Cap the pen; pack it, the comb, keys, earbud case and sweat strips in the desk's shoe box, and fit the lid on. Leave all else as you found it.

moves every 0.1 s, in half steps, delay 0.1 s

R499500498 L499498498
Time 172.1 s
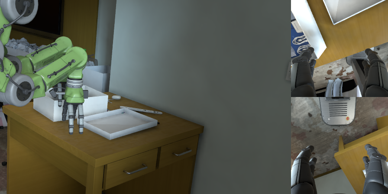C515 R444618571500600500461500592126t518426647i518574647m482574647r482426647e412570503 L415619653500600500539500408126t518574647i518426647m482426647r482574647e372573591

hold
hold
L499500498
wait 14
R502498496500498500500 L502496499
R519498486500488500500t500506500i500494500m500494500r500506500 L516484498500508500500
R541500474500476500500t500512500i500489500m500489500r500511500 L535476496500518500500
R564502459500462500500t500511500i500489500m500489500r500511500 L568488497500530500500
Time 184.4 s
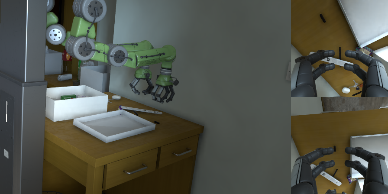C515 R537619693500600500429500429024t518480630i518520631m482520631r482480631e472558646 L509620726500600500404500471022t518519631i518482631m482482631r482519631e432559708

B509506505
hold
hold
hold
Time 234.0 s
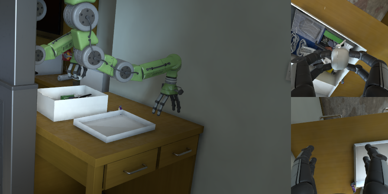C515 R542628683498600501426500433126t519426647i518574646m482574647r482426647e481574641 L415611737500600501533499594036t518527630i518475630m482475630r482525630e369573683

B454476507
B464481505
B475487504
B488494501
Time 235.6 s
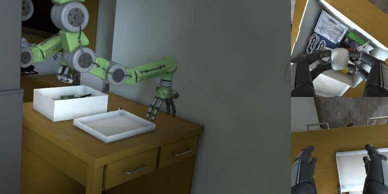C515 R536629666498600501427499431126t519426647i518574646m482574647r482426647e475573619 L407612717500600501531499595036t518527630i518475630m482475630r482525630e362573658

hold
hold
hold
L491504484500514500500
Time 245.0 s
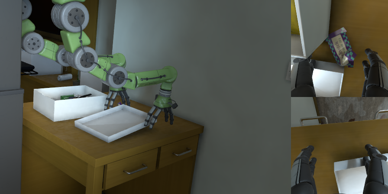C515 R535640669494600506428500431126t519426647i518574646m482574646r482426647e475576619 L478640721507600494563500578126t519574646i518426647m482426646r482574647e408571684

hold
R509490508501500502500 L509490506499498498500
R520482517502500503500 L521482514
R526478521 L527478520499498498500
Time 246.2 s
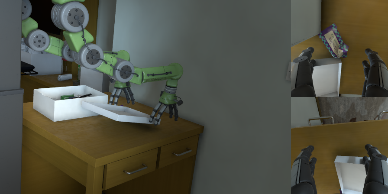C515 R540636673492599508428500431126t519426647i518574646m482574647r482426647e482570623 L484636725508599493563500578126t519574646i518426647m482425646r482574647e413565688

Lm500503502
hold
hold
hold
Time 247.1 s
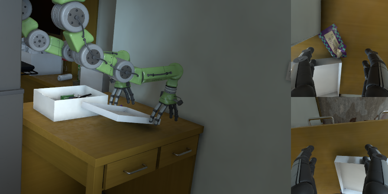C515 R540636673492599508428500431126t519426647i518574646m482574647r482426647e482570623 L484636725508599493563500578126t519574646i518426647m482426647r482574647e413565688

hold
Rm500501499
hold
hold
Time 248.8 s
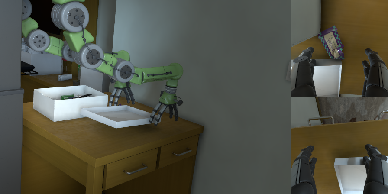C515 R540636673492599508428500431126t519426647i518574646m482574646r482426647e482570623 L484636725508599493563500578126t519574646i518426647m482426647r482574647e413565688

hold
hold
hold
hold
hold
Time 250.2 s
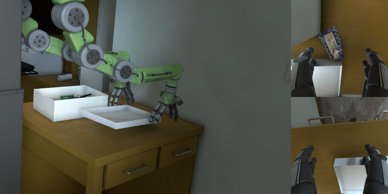C515 R540636673492599508428500431126t519426647i518574646m482574646r482426647e482570623 L484636725508599493563500578126t519574646i518426647m482426646r482574647e413565688

hold
hold
hold
hold
hold
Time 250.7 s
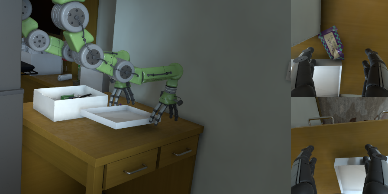C515 R540636673492599508428500431126t519426647i518574646m482574647r482426647e482570623 L484636725508599493563500578126t519574646i518426647m482426647r482574647e413565688

hold
hold
Rm500501499
hold
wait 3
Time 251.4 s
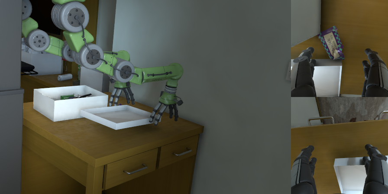C515 R540636673492599508428500431126t519426647i518574646m482574647r482426647e482570623 L484636725508599493563500578126t519574646i518426647m482426647r482574647e413565688

Lm500502500
hold
hold
hold
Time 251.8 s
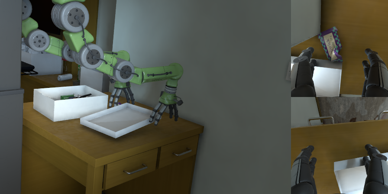C515 R540636673492599508428500431126t519426647i518574646m482574646r482426647e482570623 L484636725508599493563500578126t519574646i518426647m482427647r482574647e413565688

hold
hold
Rm500502500 Lm500500501
hold
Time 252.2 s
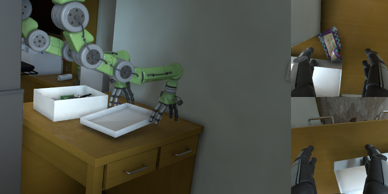C515 R540636673492599508428500431126t519426647i518574646m482574646r482426647e482570623 L484636725508599493563500578126t519574646i518426647m482427646r482574647e413565688

hold
hold
hold
Rm500500499 Lm500501500
hold
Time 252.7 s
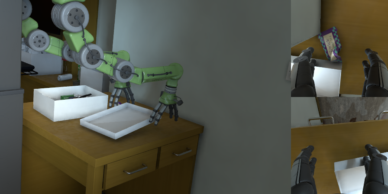C515 R540636673492599508428500431126t519426647i518574646m482575647r482426647e482570623 L484636725508599493563500578126t519574646i518426647m482426647r482574647e413565688

hold
hold
hold
Rm500502500
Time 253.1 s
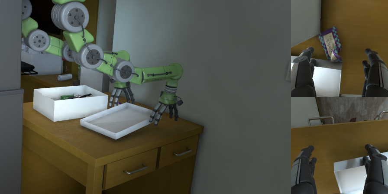C515 R540636673492599508428500431126t519426647i518574646m482573646r482426647e482570623 L484636725508599493563500578126t519574646i518426647m482426647r482574647e413565688

hold
hold
Lm500501500
hold
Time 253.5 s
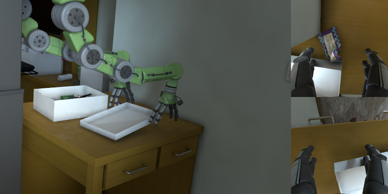C515 R540636673492599508428500431126t519426647i518574646m482574647r482426647e482570623 L484636725508599493563500578126t519574646i518426647m482426647r482574647e413565688

hold
hold
hold
hold
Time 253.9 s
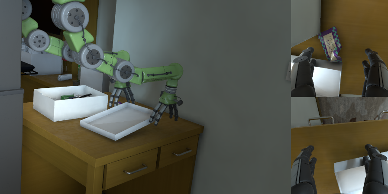C515 R540636673492599508428500431126t519426647i518574646m482574647r482426647e482570623 L484636725508599493563500578126t519574646i518426647m482426646r482574647e413565688

hold
hold
Rm500500499
hold
hold
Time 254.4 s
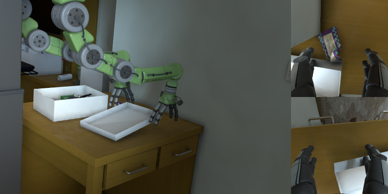C515 R540636673492599508428500431126t519426647i518574646m482574647r482426647e482570623 L484636725508599493563500578126t519574646i518426647m482426646r482574647e413565688

hold
Rm500502499 Lm500500501
hold
Rm500502500
hold
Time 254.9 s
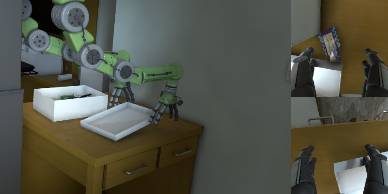C515 R541636673492599508428500431126t519426647i518574646m482574646r482426647e482570623 L484636725508599493563500578126t519574646i518426647m482426647r482574647e413565688

Lm500500499
hold
hold
Lm500499499
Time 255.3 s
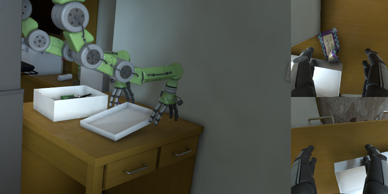C515 R540636673492599508428500431126t519426647i518574646m482575646r482426647e482570623 L484636725508599493563500578126t519574646i518426647m482427647r482574647e413565688

Rm500499500
Lm500499500
hold
Rm500501500 Lm500499500
hold
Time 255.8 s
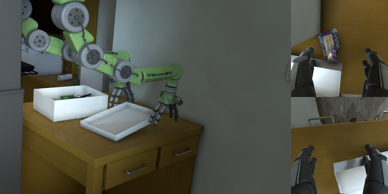C515 R540636673492599508428500431126t519426647i518574646m482573647r482426647e482570623 L484636725508599493563500578126t519574646i518426647m482426646r482574647e413565688

hold
hold
hold
Rm500501499
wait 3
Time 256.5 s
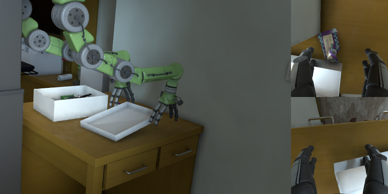C515 R541636673492599508428500431126t519426647i518574646m482574646r482426647e482570623 L484636725508599493563500578126t519574646i518426647m482426646r482574647e413565688

R502508499505502494500 L503510498506498495500
R506520498508502487500 L508520497512498493500
R509524498508502484500m500501500 L512524496517498492500
R513520500507502482500 L516520495518498494500
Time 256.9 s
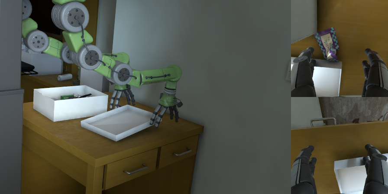C515 R542639673498599511428506431126t519426647i518574646m482574646r482426647e480572622 L485639725511599499562494578126t519574646i518426647m482426646r482574647e412567687

R518514501506502485500 L522514496515498496500m500501500
R524506502506502491500 L526508498510498497500
R526502501505502494500 L529502498508498497500
R524502499504502495500 L529500498506498495500m500503502
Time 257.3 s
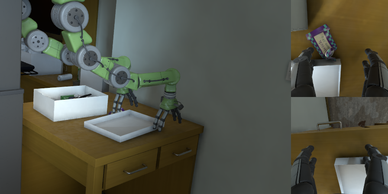C515 R547642673506599515428515432126t519426647i518574646m482574646r482426647e478576620 L490642725514599508562485577126t519574646i518426647m482425646r482574647e413569684

R513500500 Lm500501501
R503496500500500497500 L503498498
hold
R496496501
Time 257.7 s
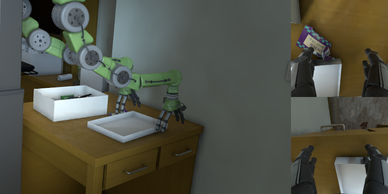C515 R550642673509598516429517432126t519426647i518574646m482575646r482426647e480575620 L493642725515598510562483577126t519574646i518426647m482426647r482574647e416567684

R496498501500502500500 L499498498
R497498500m500499500
hold
hold
hold
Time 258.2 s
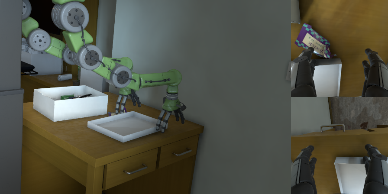C515 R550642673509598516429517432126t519426647i518574646m482574647r482426647e480575620 L493642725515598510562483577126t519574646i518426647m482427647r482574647e416567684

Lm500499500
Rm500501500
Lm500499499
hold
R497504502497498500500 L496500501501494502500
R497508502497494500500 L491502504500490503500
R500506500497496500500 L489502506500492503500
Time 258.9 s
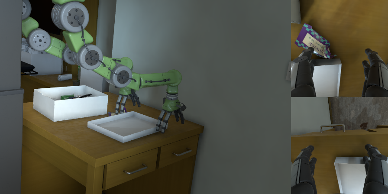C515 R550643674509599515430517430126t519426647i518574646m482574647r482426647e480575621 L493643725514598511560483578126t519574646i518426647m482426646r482574647e416567684

R504502495 L486502505
R504500495498500501500 L483506498498498501500
R500502497498500501500 L482510489497500502500
R496502501498500501500 L490506487
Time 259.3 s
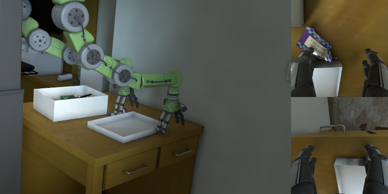C515 R551644673508599514431515429126t519426647i518574646m482574647r482426647e481574621 L490644726512599510558485580126t519574646i518426647m482426646r482574647e415568684

R491500504498500501500 L500502490498500501500
R490498507 L502500493
R491498504 L504498495
hold
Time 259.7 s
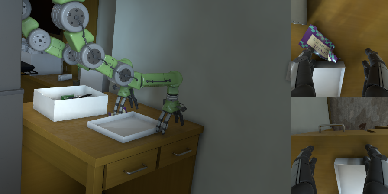C515 R550645674507599513431514429126t519426647i518574646m482574647r482426647e482573622 L491645724511599509559486580126t519574646i518426647m482426646r482574647e416568683

hold
Lm500500501
R496498501
hold
hold
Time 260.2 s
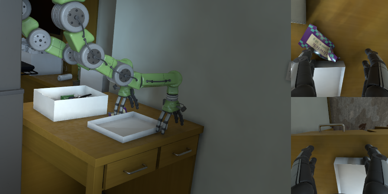C515 R549645674507599513431514429126t519426647i518574646m482574647r482426647e481573622 L491645724511599509559486579126t519574646i518426647m482426647r482574647e416567683

hold
R500472503504500505500 L498474501495500494500
R502444506507500510500 L501444504492500489500m500500499
R507412510510500510500 L506414511490500487500m500500499
R507396512509500508500 L508398514493500490500
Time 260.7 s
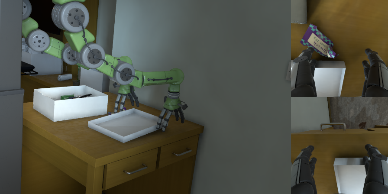C515 R550640675504599515431514429126t519426647i518574646m482574647r482426647e483571622 L491640724514599506559486579126t519574646i518426647m482426647r482574647e414568684

R509386516508500507500 L511386514494500492500
R511386514505500506500 L512384516495500494500
R512386516505500506500 L513382518495500494500
R510386517505500506500 L513384518495500494500
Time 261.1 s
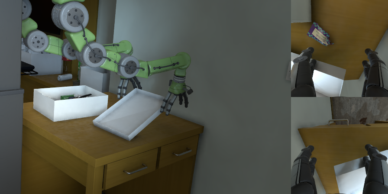C515 R553618678499598521431515429126t519426647i518574646m482574647r482426647e488563623 L494618727520598502559486579126t519574646i518426647m482427647r482574647e414561687

R510390517504500505500m500500499 L510390517496500495500
R509400516504500502500 L509400516498500494500m500499500
R503424510511500494500 L504422509506498491500
R494450499519500488500 L496446498516498485500
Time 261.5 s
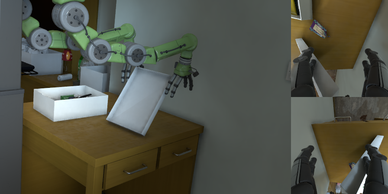C515 R556596682496597524431515429126t519426647i518574646m482573646r482426647e493550626 L497596731524597500559485579126t519574646i518426647m482426646r482574647e417550691

R478468477521502484500 L479468476521500482500
R462474456522502483500e475538476 L464474455521500482500e450572450
R449482443522500483500m500500501e441578442 L451480442521498482500e471544472
R443488438522500483500 L446486435520498483500
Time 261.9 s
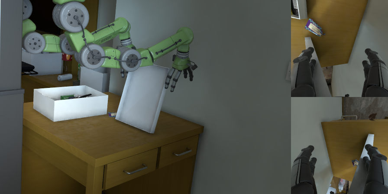C515 R553587678506593537434531432126t519426647i518574646m482574646r482426647e486558619 L494588728535593512556468576126t519574646i518426647m482426647r482574647e409558684

R441500432510502493500 L440500430510498490500e437556447
R438510431494500505500 L439512429495500504500e454538462
R438528431484500515500 L441528429482500513500
R441538432477500520500 L441540429476500518500
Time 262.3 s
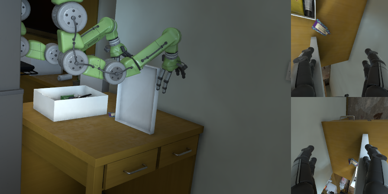C515 R541586664512589543436541435126t519426647i518574646m482574647r482426647e474570608 L482586714541589519554460574126t519574646i518426647m482426647r482574647e397569673

R441550432474502522500m500501500 L441550429474498522500
R441556432473502520500 L441554429475498524500
R439566433473502520500 L443564431475500524500
R442572436473500520500 L445570431477500522500
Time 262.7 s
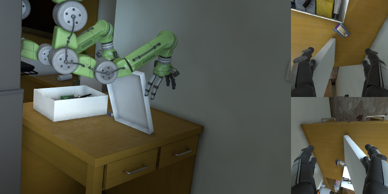C515 R529596650500596528432521430126t519426647i518574646m482576646r482426647e465569603 L470596700527596504558480579126t519574646i518426647m482425646r482574647e390569668

R446578438476500515500m500498500 L448576434482498519500
R448580441482502509500m500498500 L451578439488498514500m500501500
R451582445488502504500e443524471 L454582442493498510500
R454584449493502500500e441526472 L457582447498498507500m500501500
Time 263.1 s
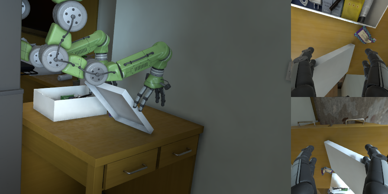C515 R517611637490599513431503428126t519426647i518574646m482574647r482426647e456571599 L459611686514599492560498580126t519574646i518426647m482425646r482574647e382573663

R459588456495502496500 L462586453501498504500
R464592462495502496500 L467592460504498505500
R474588472495502496500 L476588468504498505500
R479586478494502495500m500501500 L482584476504500505500m500499500
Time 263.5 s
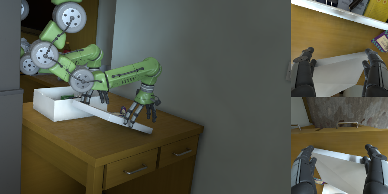C515 R509629627491599509431501428126t519426647i518574646m482573647r482426647e444579593 L451629677510599493559500580126t519574646i518426647m482427647r482574647e373581658

R485570486492502493500 L488564484505500506500
R488552491492502493500 L492546489506498508500m500499500
R492538496492502493500m500501500 L497536492505498506500
R493532498495500494500 L498532494504500505500m500499500
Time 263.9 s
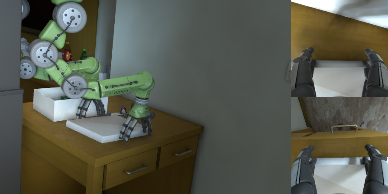C515 R507643624495600505431500428126t519426647i518574646m482573647r482426647e439585591 L448643673505600496560500580126t519574646i518426647m482426647r482574647e370586657

R493522500498498497500 L501518494502502503500
R492510503499494498500m500502499 L502506496501506502500
R494504505499492498500 L505500496500508500500
R494502505500492500500 L505500496500506500500
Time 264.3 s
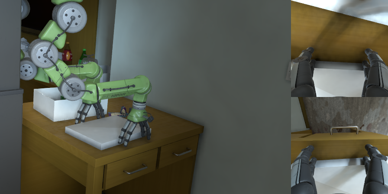C515 R506647624498600502433500426126t519426647i518574646m482575647r482426647e437586590 L448648673502600498562500578126t519574646i518426647m482425646r482574647e372587657

R494502502 L503500498502504499500m500501500
Rm500499500
Lm500502500
Rm500499501 Lr500500499
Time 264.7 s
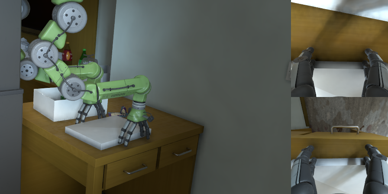C515 R506647625498600502435500424126t519426647i518574646m482575646r482426647e437586591 L449648673502600498565500576126t519574646i518426647m482425646r482574647e373587657

R497500502m500499501 L500496500m500502501
R506484515m500498501 L508480511m500502501
R514464529 L519460526
R513440540 L519436538m500502501
R507422550 L513418548
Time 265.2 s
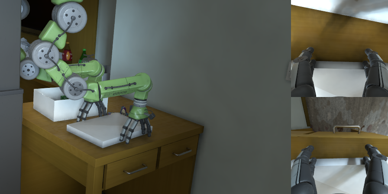C515 R508644627498600502435501424126t519426647i518574646m482574647r482425647e440585592 L451644675502600498565500576126t519574646i518426647m482426646r482574646e375585658

R501408554r500501500 L508404554
R497402560498502501500 L505398559500502500500
R488404564r500502500 L495400564r500499501
R476412568500502500500r500502501 L482410569500502500500
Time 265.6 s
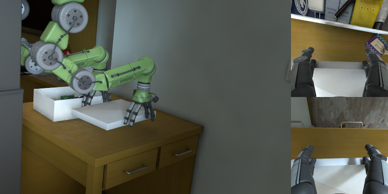C515 R509626638498600502435500424126t519426647i518574646m482574647r482425646e446578597 L453626686502600498565500576126t519574646i518426647m482426647r482574646e380578662

R449434571500504500500 L457432575500504500500
R421460572r500502501 L433458578500504500500
R403484568501504502500e475494506 L417482575500504500500e464488509
R397496565501506502500 L409494571500506500500e461494504
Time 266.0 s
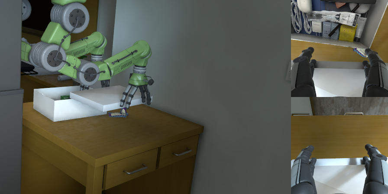C515 R501612652499600501433500426126t519426647i518574646m482574647r482425646e447572601 L446613702502600498567500574126t519574646i518426647m482426647r482575646e380572666

R393504563r500502501 L405500569
R394508562500504503500r500502501e479504508 L406504568501504502500
R394506562500506503500e482498513 L409504569501506502500r500498501
R394506562501506502500 L407504570501506502500e478500511
